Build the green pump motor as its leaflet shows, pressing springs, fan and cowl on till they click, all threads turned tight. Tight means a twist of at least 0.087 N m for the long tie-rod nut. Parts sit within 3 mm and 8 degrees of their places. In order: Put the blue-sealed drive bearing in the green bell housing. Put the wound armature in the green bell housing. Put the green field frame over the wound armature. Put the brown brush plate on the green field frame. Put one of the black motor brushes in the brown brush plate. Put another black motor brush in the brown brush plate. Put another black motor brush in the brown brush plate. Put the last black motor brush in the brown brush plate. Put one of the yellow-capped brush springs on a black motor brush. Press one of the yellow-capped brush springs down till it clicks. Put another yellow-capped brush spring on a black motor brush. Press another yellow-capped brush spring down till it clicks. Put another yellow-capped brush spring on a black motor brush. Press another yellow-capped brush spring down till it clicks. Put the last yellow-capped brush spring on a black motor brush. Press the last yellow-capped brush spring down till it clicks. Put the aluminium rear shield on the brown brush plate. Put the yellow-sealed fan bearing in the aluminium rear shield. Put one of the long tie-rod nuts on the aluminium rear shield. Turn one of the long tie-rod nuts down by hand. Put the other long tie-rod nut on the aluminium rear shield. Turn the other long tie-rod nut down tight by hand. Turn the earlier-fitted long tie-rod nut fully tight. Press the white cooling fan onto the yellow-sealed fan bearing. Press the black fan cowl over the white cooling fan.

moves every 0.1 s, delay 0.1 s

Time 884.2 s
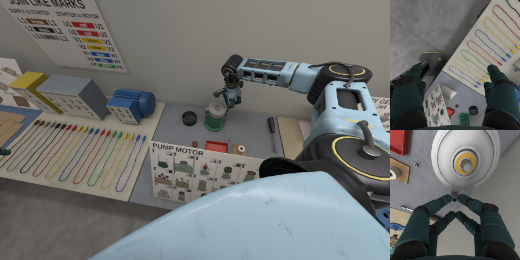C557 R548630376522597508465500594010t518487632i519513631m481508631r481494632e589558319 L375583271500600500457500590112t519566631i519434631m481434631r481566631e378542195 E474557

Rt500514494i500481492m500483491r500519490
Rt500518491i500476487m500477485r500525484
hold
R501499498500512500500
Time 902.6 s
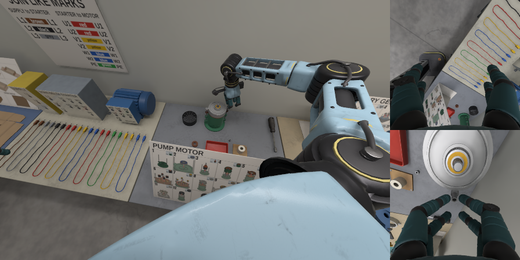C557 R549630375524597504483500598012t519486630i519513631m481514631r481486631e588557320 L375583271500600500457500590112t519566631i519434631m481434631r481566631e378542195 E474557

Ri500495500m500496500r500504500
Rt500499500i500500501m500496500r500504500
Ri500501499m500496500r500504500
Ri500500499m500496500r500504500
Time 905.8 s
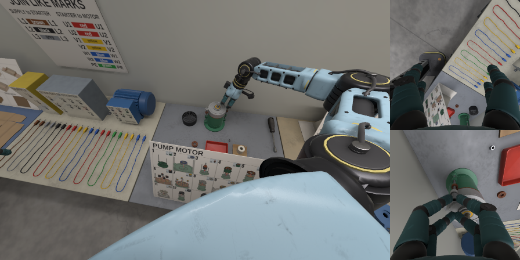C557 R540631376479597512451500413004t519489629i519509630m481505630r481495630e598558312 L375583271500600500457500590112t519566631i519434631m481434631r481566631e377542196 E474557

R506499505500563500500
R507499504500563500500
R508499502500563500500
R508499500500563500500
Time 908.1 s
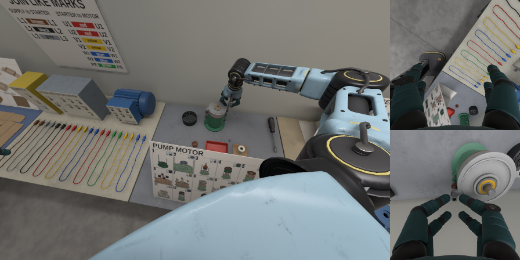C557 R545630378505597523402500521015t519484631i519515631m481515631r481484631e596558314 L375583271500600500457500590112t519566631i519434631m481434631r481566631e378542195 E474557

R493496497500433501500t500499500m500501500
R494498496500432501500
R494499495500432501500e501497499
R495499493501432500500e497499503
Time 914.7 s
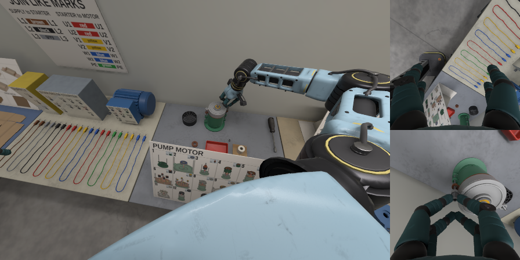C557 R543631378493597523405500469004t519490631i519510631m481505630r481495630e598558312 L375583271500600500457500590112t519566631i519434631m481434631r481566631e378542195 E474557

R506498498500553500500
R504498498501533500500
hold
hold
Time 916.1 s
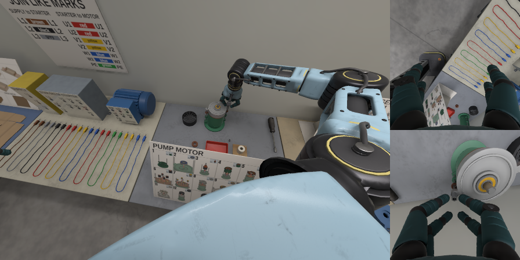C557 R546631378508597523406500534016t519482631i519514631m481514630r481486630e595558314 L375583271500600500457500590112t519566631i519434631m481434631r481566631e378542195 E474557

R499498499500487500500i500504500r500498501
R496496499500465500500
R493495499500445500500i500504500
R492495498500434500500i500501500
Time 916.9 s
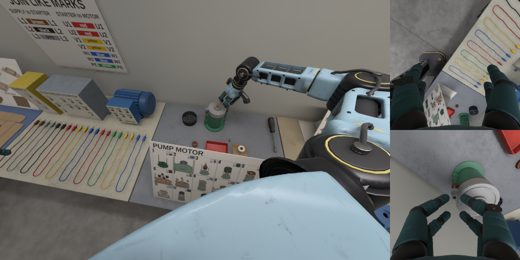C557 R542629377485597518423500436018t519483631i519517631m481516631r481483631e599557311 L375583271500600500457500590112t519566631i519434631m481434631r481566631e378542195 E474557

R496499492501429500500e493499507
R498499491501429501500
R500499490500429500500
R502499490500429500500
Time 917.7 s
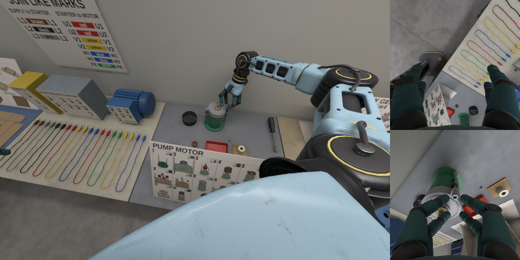C557 R541629371483597483572500430018t519483631i519517631m481516631r481484631e592559317 L375583271500600500457500590112t519566631i519434631m481434631r481566631e378542195 E474557

R508500496500429500500
R509501497500429500500e485498509
R509503500500429500500
R509504501500429500500
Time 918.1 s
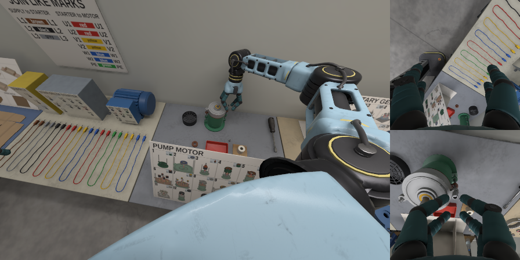C557 R545629370501597476600500507018t519483631i519517631m481516631r481484631e586560321 L375583271500600500457500590112t519566631i519434631m481434631r481566631e378542195 E474557

R507504502500442500500
R504502501500464500500
hold
Rt499501500
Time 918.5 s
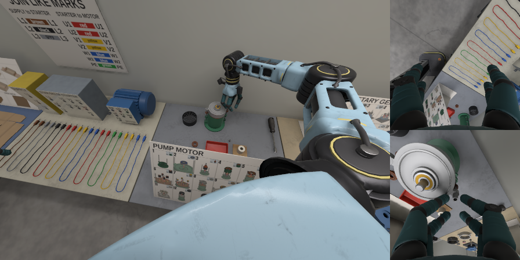C557 R547631371515597481577500563018t519483631i519517631m481516631r481484631e584559322 L376584271500600500457500590112t519566631i519434631m481434631r481566631e378542195 E474557

hold
hold
R501500499
R501501499501501500500
hold
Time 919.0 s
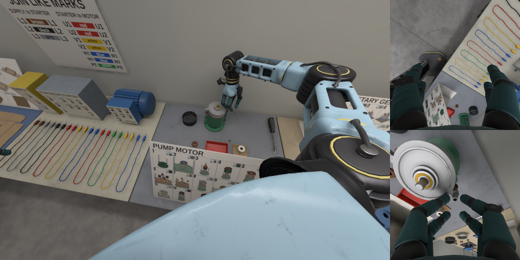C557 R547631371516597481576500565017t518484631i519517631m481516631r481484631e584560322 L375583271500600500457500590112t519566631i519434631m481434631r481566631e378542195 E474557

hold
hold
R501499499t500505500i500496500m500495500r500506500
hold
Rt500505500i500496500m500495500r500506500
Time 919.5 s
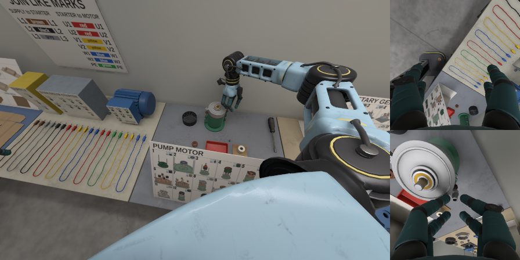C557 R547631371515597482577500564015t518485631i519516631m481516631r481485631e584560322 L375583271500600500457500590112t519566631i519434631m481434631r481566631e378542195 E474557

Rt500501500i500496500m500495500r500506500
Rt500499500i500496500m500495500r500506500
Ri500495500m500495500r500506500
Rt500501500i500499500r500502500
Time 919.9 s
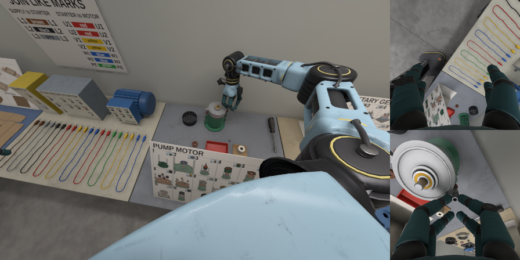C557 R547631371515597482577500564008t518487631i519512631m481509631r481492632e585559322 L376584271500600500457500590112t519566631i519434631m481434631r481566631e378542195 E474557

Rt500508497i500491496m500491496r500509495
Rt500514494i500482491m500482490r500518489
Rt500518491i500476486m500476485r500524484
R500500499500503500500t500516492m500477486
R498499498500521500500t500516492i500476486r500523486
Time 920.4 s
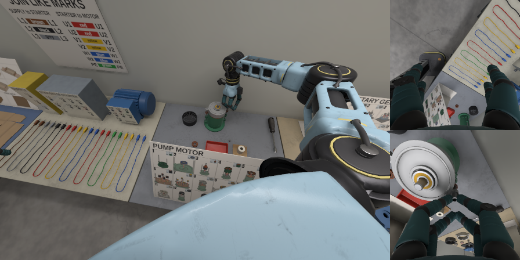C557 R547631371515597482577500564004t518490630i519510631m481506631r481496630e585559322 L376584271500600500457500590112t519566631i519434631m481434631r481566631e378542195 E474557

R496499496500541500500
R494499496500555500500
R493499497500561500500
R493499498500563500500
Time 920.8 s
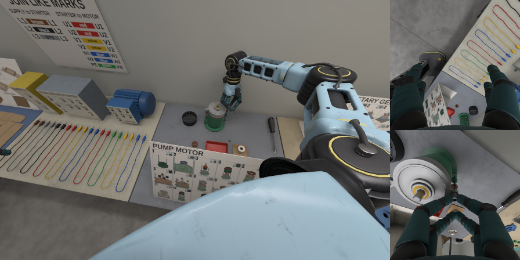C557 R546631370506597477597500523004t518490630i519510630m481506631r481496630e585560321 L375583271500600500457500590112t519566631i519434631m481434631r481566631e378542195 E474557

R492499500500563500500
R493499501500563500500
R493499503501563501500e514496492
R494499504501563501500
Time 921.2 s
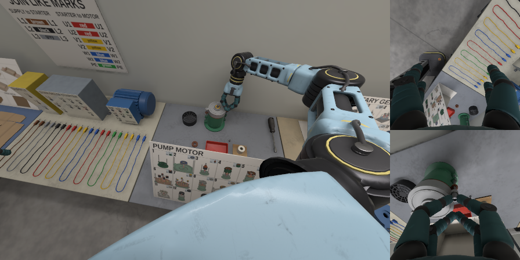C557 R542631371489597479587499450004t518490630i519510630m481506631r481496630e588561319 L375583271500600500457500590112t519566631i519434631m481434631r481566631e378542195 E474557

R495499505500563500500
R496499506500563500500
R498499507500563500500
R499499507501563501500
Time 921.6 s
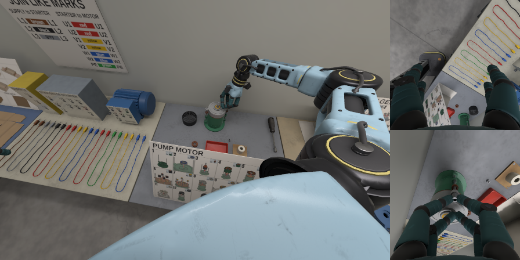C557 R540631373478597493530500405004t518490630i519510630m481506631r481496630e594559316 L375583271500600500457500590112t519566631i519434631m481434631r481566631e378542195 E474557

R501499507501563501500
R502499507500563501500
R504499507500563501500
R505499506500563501500
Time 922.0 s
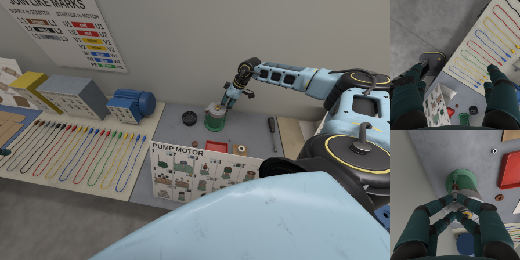C557 R541631376479597511457500410004t518490630i519510630m481506631r481496630e598558312 L375583271500600500457500590112t519566631i519434631m481434631r481566631e378542196 E474557

R506499505500560500500
R505499503500543500500
hold
hold
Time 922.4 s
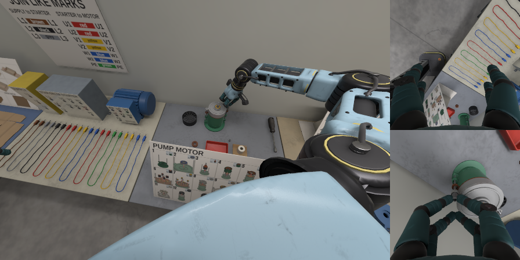C557 R542631378489597521412500452004t518490630i519510630m481506631r481496630e599558311 L375583271500600500457500590112t519566631i519434631m481434631r481566631e378542196 E474557

R501499499500502500500
hold
hold
hold
Rt500508497i500487494m500488494r500512494
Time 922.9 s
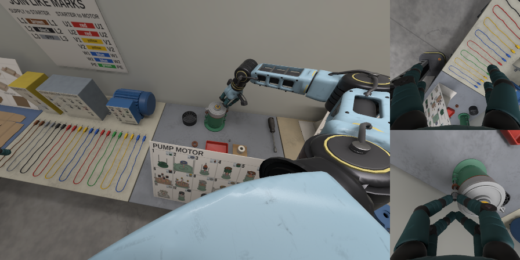C557 R543631378489597522411500455004t518490630i519510631m481506631r481496630e599558311 L375583271500600500457500590112t519566631i519434631m481434631r481566631e378542195 E474557

Rt500501500i500501500m500499500r500499500
Rt500498500i500502500m500502500r500498500
Rt500496500i500504500m500504500r500496500
Rt500494500i500505500m500508500r500491500
R500499499i500505500m500508500
Rt500498500i500503500r500493500
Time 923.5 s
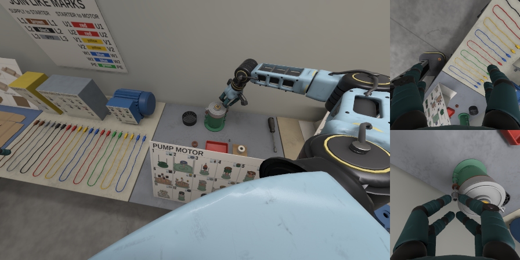C557 R543631378490597522411500455013t518485631i519514631m481510631r481491631e599558311 L375583271500600500457500590112t519566631i519434631m481434631r481566631e378542195 E474557

hold
R500496499
R500490499
R500482499e502493499
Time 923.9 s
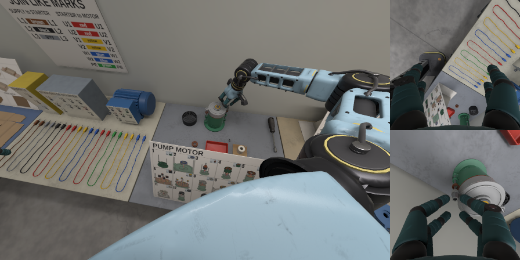C557 R543631378490597522411500455017t518483631i519516631m481516631r481484631e599558311 L375583271500600500457500590112t519566631i519434631m481434631r481566631e378542195 E474557

R501475499e503492498
R501475499e502492499
hold
hold
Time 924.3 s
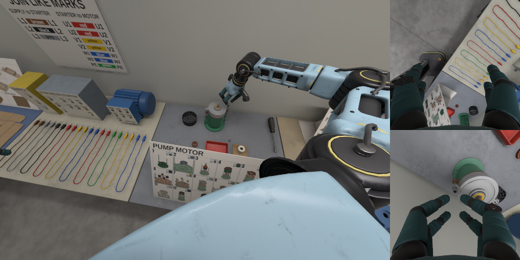C557 R543624378489597522411500455018t518483631i519517631m481516631r481484631e600556311 L375583271500600500457500590112t519566631i519434631m481434631r481566631e378542195 E474557

R500498499
hold
hold
R501493494500491500500t500497500i500503500m500504500r500496500
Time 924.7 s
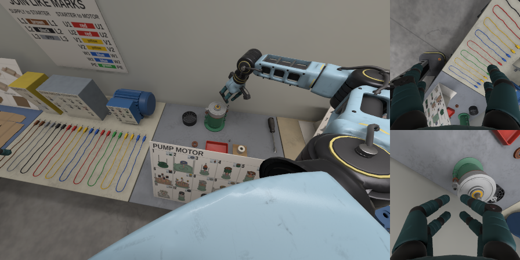C557 R543622378490597522411500455018t518483631i519517631m481516631r481484631e600555311 L375584271500600500457500590112t519566631i519434631m481434631r481566631e378542195 E474557

R503488490500482500500
R505484484500471500500
R507486480500463500500
R508491478500458500500
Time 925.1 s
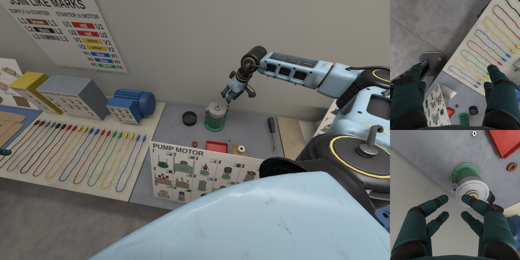C557 R543618375485597519423501436023t518480631i519520631m481520631r481480631e602554308 L375584271500600500457500590112t519566631i519434631m481434631r481566631e378542195 E474557

R509496479500457500500
R509501480500457500500
R508505482500457500500
R507507483500456500500
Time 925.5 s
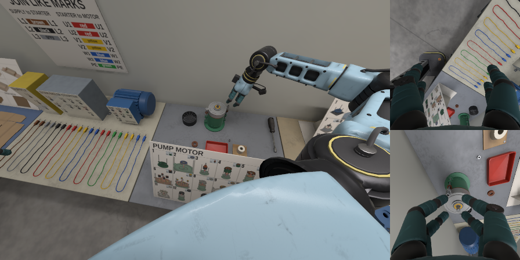C557 R546617368478597509464501407023t518480631i519520631m481520631r481480631e606553304 L375584271500600500457500590112t519566631i519434631m481434631r481566631e378542196 E474557

R507508484500456500500
R507509485500456500500
R506510486500456500500
R505511487499456500500
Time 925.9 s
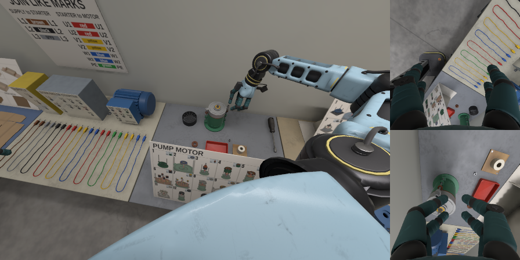C557 R548620362476597497515501401023t518480631i519520631m481520631r481480631e606553303 L375584271500600500457500590112t519566631i519434631m481434631r481566631e378542196 E474557

R504511488500456500500
R504511488500457500500
R504511488500457500500
R504511488500457500500
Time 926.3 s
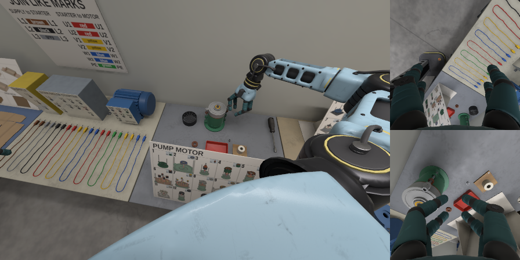C557 R550624358481597485562501422023t518480631i519520631m481520631r481480631e605555305 L375584271500600500457500590112t519566631i519434631m481434631r481566631e378542195 E474557

R503511489500456500500
R503512489500456499500e491502511
R502513489500456499500
R502513490500457500500
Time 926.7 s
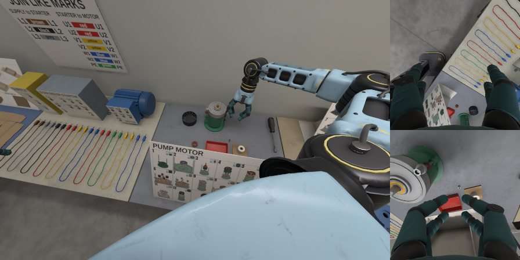C557 R551629354491597478593500463023t518480631i519520631m481520631r481480631e602556308 L375583271500600500457500590112t519566631i519434631m481434631r481566631e378542195 E474557

R502513489500457500500
R502513489500457500500
R501514489500456500500
R501514490500456500500
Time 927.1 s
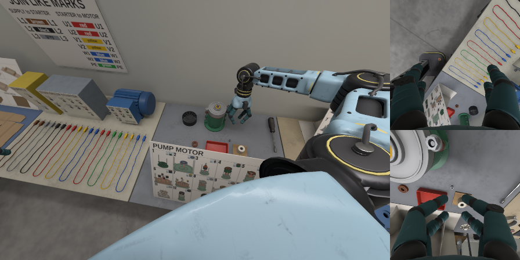C557 R552633351503597476599500514023t518480631i519520631m481520631r481480631e600557310 L375583271500600500457500590112t519566631i519434631m481434631r481566631e378542195 E474557

R501515490500456500500
R501515490500457500500
R501516490500457500500
R502517490500457500500
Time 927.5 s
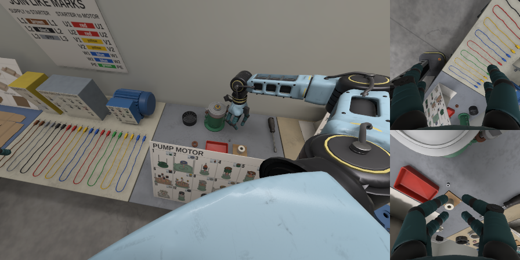C557 R552639348515597481579500561023t518480631i519520631m481520631r481480631e599559311 L375583271500600500457500590112t519566631i519434631m481434631r481566631e378542195 E474557

R502518491500457500500
R501520491500457500500
R502521491500457500500
R502523491500457500500
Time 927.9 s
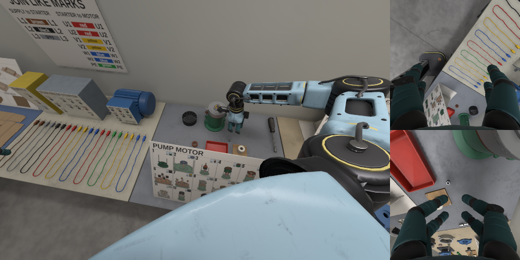C557 R553645345523597491538500592023t518480631i519520631m481520631r481480631e598560311 L375583271500600500457500590112t519566631i519434631m481434631r481566631e378542195 E474557

R503523491500459500500
R502522492500465501500e501501499
R502519493500473501500
R502512496500484501500
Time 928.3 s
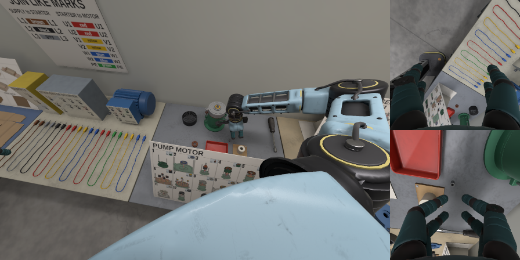C557 R553653343524597502493500600023t518480631i519520631m481520631r481480631e599562311 L375583271500600500457500590112t519566631i519434631m481434631r481566631e378542196 E474557

hold
hold
hold
R500513498
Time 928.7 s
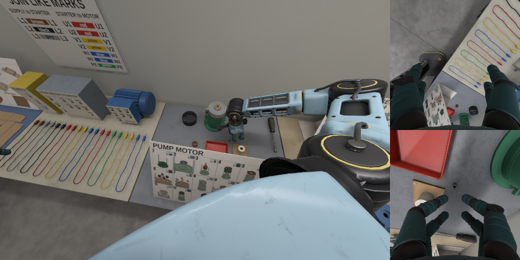C557 R554655342524597504483500599023t518480631i519520631m481520631r481480631e599562310 L375583271500600500457500590112t519566631i519434631m481434631r481566631e378542196 E474557

R500525498
R501531499
R501528499501500500500
R500518499501500500500
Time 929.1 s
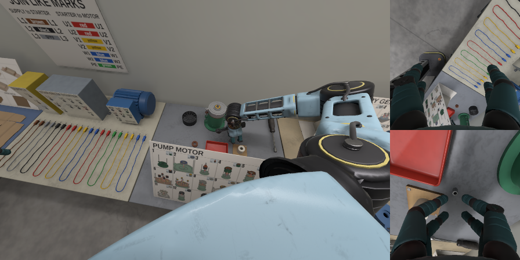C557 R554663342524597504483500599023t518480631i519520631m481520631r481480631e597564312 L375583271500600500457500590112t519566631i519434631m481434631r481566631e378542196 E474557

hold
R500502499
R501500499
hold
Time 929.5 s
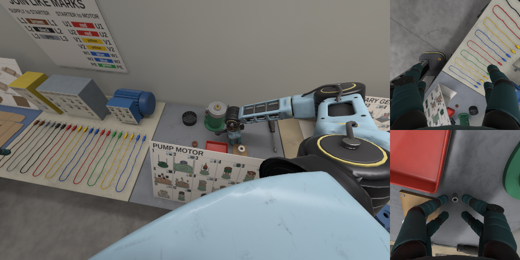C557 R554666342524597504483500599023t518480631i519520631m481520631r481480631e595566313 L375583271500600500457500590112t519566631i519434631m481434631r481566631e378542196 E474557

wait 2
Rt500504500i500496500m500495500r500505500
hold
Rt500504500i500496500m500495500
Rt500504500i500496500m500495500r500505500
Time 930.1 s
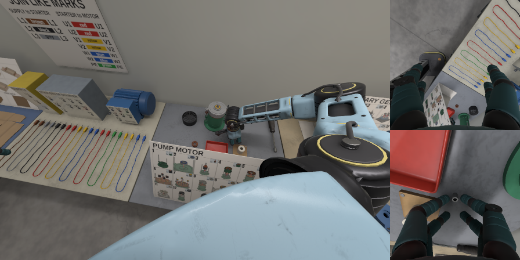C557 R554667342524597504483500599017t518484631i519517631m481516631r481484631e595566313 L375583271500600500457500590112t519566631i519434631m481434631r481566631e378542196 E474557

Rt500504500i500496500m500495500
Rt500504500i500496500m500495500r500504500
Rt500504500i500496500m500495500r500505500
Rt500499500i500501500m500495500
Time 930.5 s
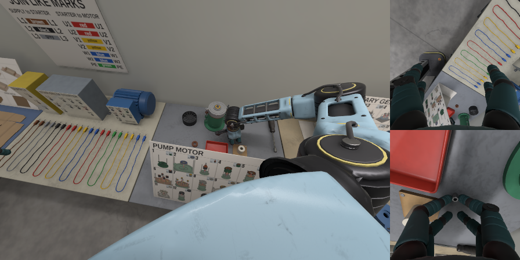C557 R554667342524597504483500599009t518488631i519513631m481511631r481488631e595566313 L375583271500600500457500590112t519566631i519434631m481434631r481566631e378542196 E474557

Ri500501500m500495500r500505500
Rm500495500r500505500
Rr500505500
Rt500507498i500489496m500490495r500510495
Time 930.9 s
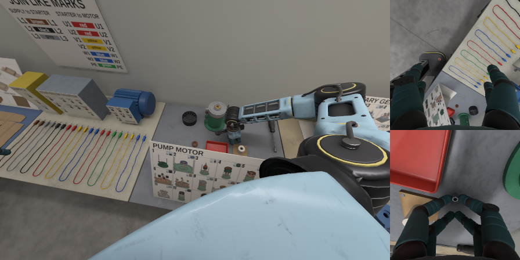C557 R554667342524597504483500599011t518487631i519514631m481506632r481492631e595566313 L375583271500600500457500590112t519566631i519434631m481434631r481566631e378542196 E474557

Rt500504500i500495500m500498499r500503499
Rt501500500i500500501m500498499
Rt501507497i500489495m500486493r500514494
Rt500514492i500477487m500475485r500525485
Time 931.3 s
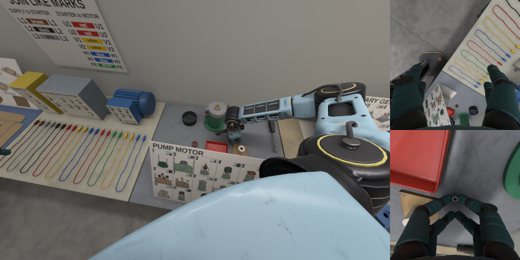C557 R554666342524597504483500599008t519488631i519512631m481506631r481493631e595566313 L375583271500600500457500590112t519566631i519434631m481434631r481566631e378542196 E474557

R501498499t500519490i500471482m500469479r500531479
R500488499
R499475500t500517491
R495459501500498500500
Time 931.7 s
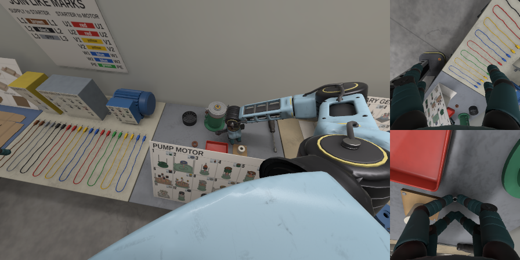C557 R554664342524597504483500599004t519490629i519510630m481505631r481495631e595566312 L375583271500600500457500590112t519566631i519434631m481434631r481566631e378542195 E474557

R491448502500496500500
R485442505500493500500
R480442509500490500500
R475444514500488499500
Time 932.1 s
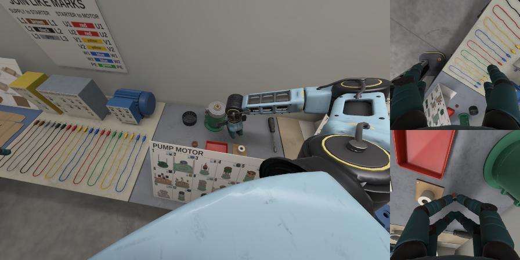C557 R550647344523597506478499598004t519490629i519510630m481505631r481495631e599561310 L375583271500600500457500590112t519566631i519434631m481434631r481566631e378542196 E474557

R472447519500486499500
R468452525500485499500
R466457531500484500500e475492522
R465466537500484500500
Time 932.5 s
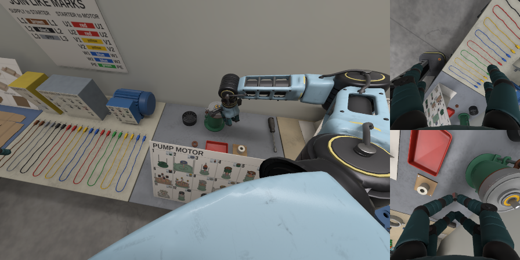C557 R540630351523597510462499593004t519490629i519510630m481505631r481495631e597558313 L375583271500600500457500590112t519566631i519434631m481434631r481566631e378542196 E474557

R464474543500485500500
R465486546500487500500
R468494546500490500500
R475502539501493500500
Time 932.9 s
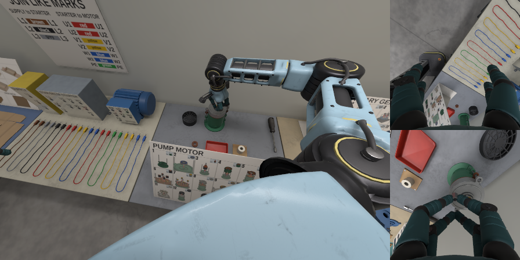C557 R528622366521597513447500585004t519490629i519510630m481505631r481495631e585556322 L375583271500600500457500590112t519566631i519434631m481434631r481566631e378542195 E474557

R482504529
R490504517
R496502507501499501500
hold
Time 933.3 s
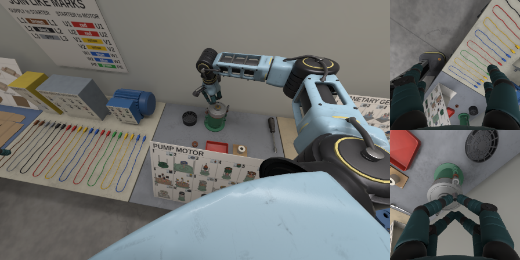C557 R522623375520597514444500583004t519490629i519510630m481505631r481495631e575557326 L376584271500600500457500590112t519566631i519434631m481434631r481566631e378542195 E474557

hold
hold
Rt500516492i501472482
hold
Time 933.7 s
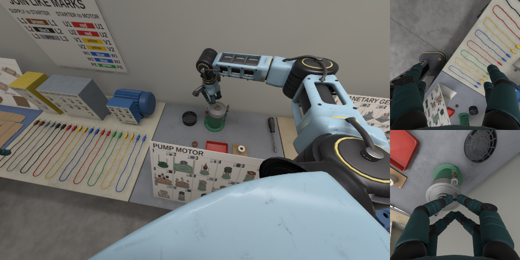C557 R522623376520597514443499582004t519490629i519510630m481505631r481495631e575558327 L376583271500600500457500590112t519566631i519434631m481434631r481566631e378542195 E474557

R500501498
R498506496
R495512494501499501500
R495516494
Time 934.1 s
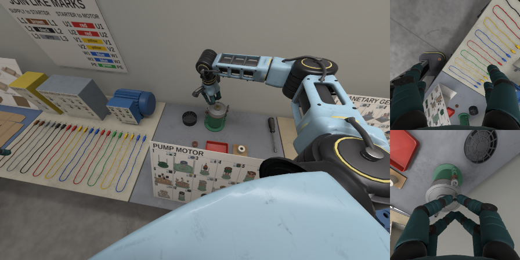C557 R521624375520597515443499582004t519490629i519510630m481505631r481495631e575558327 L376583271500600500457500590112t519566631i519434631m481434631r481566631e378542195 E474557

R497516496i501472483
R499513497i501472482
R500509498i501472482
Ri501472482
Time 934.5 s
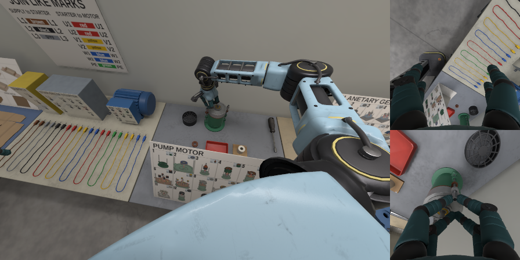C557 R520629374519597515442498582004t519490629i519510630m481505631r481495631e574560327 L376583271500600500457500590112t519566631i519434631m481434631r481566631e378542195 E474557

Ri501472482
Ri501472482
Ri502472482
Ri502472482
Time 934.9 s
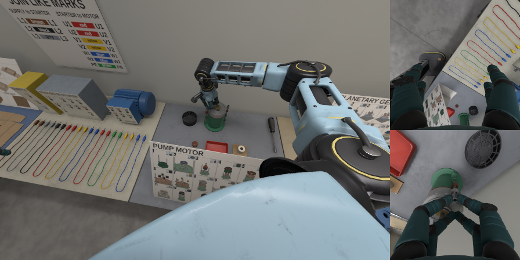C557 R520630374519597515442498582004t519490629i519510630m481505631r481495631e574560327 L376583271500600500457500590112t519566631i519434631m481434631r481566631e378542195 E474557

Ri502472482
Ri502472482
Ri502472482
R502499500i502472482
